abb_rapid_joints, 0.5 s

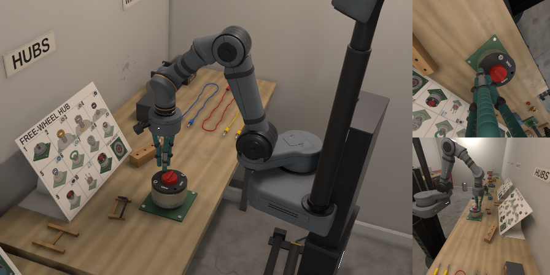R joints -51 40 14 123 -14 50 76, 444 175 126, 1 -1 -100, -98 -21 0, 17. Torso joints 779. Base. Camera -206 1168 1013, 38 -75 -55, -87 -49 7
MoveAbsJ [-51.1,40.3,14.0,122.6,-13.8,50.2,76.1], vmax, fine, tool0;
g_MoveTo 16.9;
Set_torso [779.0];
Set_base [0.0,0.0,0.0];

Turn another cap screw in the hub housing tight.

MoveAbsJ [-45.0,31.7,12.4,125.0,-13.1,49.4,16.5], vmax, fine, tool0;
Set_base [0.0,0.1,0.0];
